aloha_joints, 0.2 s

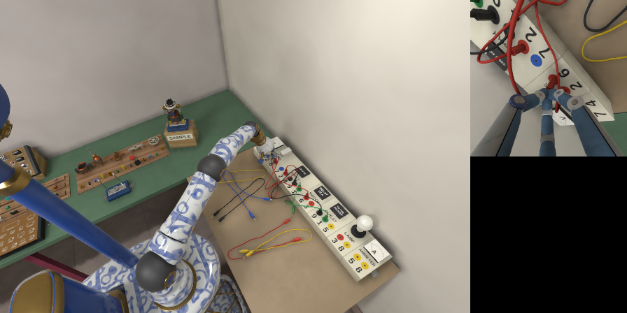R joints -33 70 4 44 -30 52 -56, 694 335 109, 43 -11 -89, -21 95 -22, 0, tips 0 -7 148, 4 3 148, -7 1 148. Torso joints 588. Base. Camera 233 -305 1052, 24 60 -76, 88 -47 -10
[-0.575, 1.223, 0.077, 0.760, -0.531, 0.905, -0.969, 0.00, 0.000, -0.007, 0.148, 0.004, 0.003, 0.148, -0.007, 0.001, 0.148, 0.588, 0.000, 0.000, 0.000]

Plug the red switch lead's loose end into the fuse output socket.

[-0.569, 1.266, 0.083, 0.719, -0.525, 0.912, -0.982, 0.00, 0.000, 0.003, 0.143, -0.007, -0.004, 0.142, 0.005, -0.003, 0.142, 0.587, 0.000, 0.000, 0.000]
